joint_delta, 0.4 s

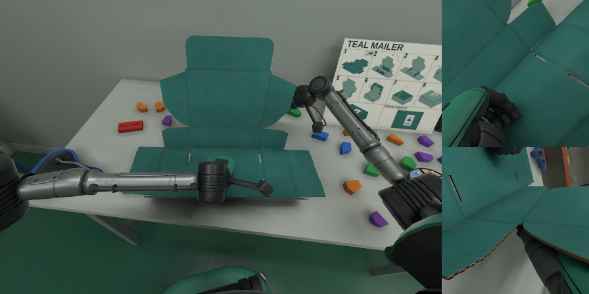R joints 35 41 -17 80 82 -68 -100, 593 -287 52, 54 1 -84, -1 100 1, 29, tips 56 104 74, 27 143 96, 4 153 102, -18 145 97, -40 123 85. L joints 74 17 -100 111 25 -74 82, 385 -103 18, 2 -1 -100, -91 40 -2, 46, tips 15 -17 124, 21 -77 125, 4 -78 125, -12 -78 121, -27 -79 109. Torso joints 243. Base. Head -13 44. Camera 132 -17 509, 61 -16 -78, -22 -97 3

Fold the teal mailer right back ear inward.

R476545539442547455456500t500500500i500500500m500501499r500499501l500500501 L489499484494472505514506t506506501m500500500r500500500l500500500 B500500500
